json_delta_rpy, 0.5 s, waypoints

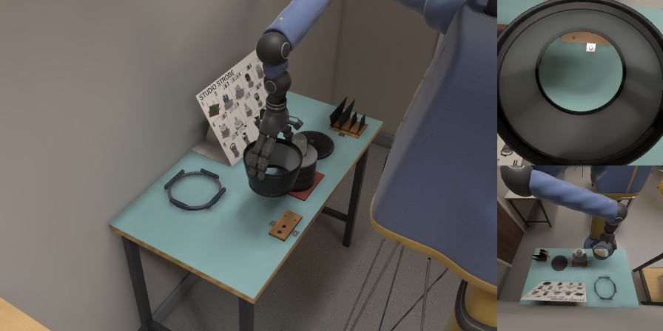R 563 -137 1024, 1 1 -100, 0 100 1, 152, tips 0 -101 171, 15 100 173, -15 100 173. Base. Camera -35 996 2070, 39 -65 -65, -85 -52 0

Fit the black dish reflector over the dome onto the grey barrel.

{"arm": {"position": {"x": 7.4, "y": -122.0, "z": 69.9}, "rotation": {"roll": 0.0, "pitch": 0.1, "yaw": -0.1}, "thumb": {"thumb_x": 0.0, "thumb_y": 36.2, "thumb_z": 11.3}, "index": {"index_x": 0.0, "index_y": -27.9, "index_z": 9.7}, "middle": {"middle_x": 0.0, "middle_y": -29.9, "middle_z": 10.0}}, "base": {"forward": 0.0, "left": -0.1, "turn_left": 0.0}}
